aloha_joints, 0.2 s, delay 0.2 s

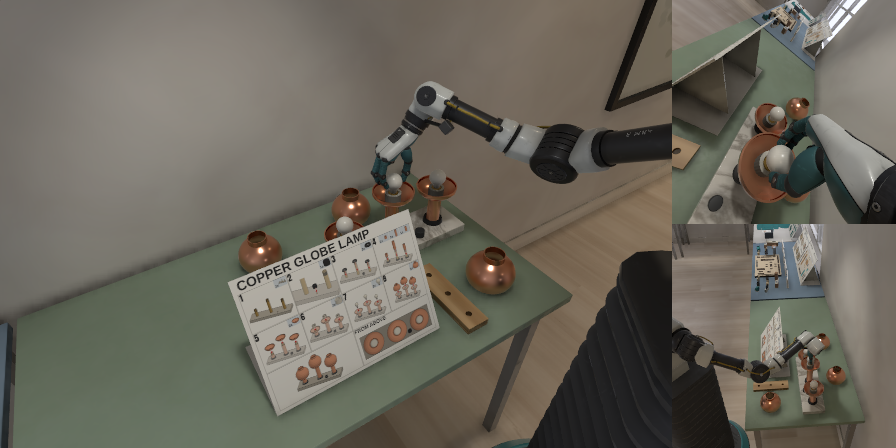R joints 39 38 65 58 -84 -47, 548 -474 229, -1 -1 -100, 83 56 -1, 37, tips 15 19 124, 24 70 125, 6 70 125, -10 42 57, -22 42 51. Torso joints 454. Base. Camera 467 458 857, 19 -75 -64, -98 -21 -5
[0.683, 0.671, 1.135, 1.005, -1.463, -0.821, 0.38, 0.015, 0.019, 0.124, 0.024, 0.070, 0.125, 0.006, 0.070, 0.125, -0.010, 0.042, 0.057, -0.022, 0.042, 0.051, 0.454, 0.000, 0.000, 0.000]

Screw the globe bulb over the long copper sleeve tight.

[0.463, 0.606, 1.467, 0.508, -1.312, 0.101, 0.23, 0.016, 0.040, 0.120, 0.022, 0.059, 0.122, 0.006, 0.060, 0.122, -0.011, 0.042, 0.056, -0.021, 0.042, 0.051, 0.454, 0.000, 0.000, 0.000]
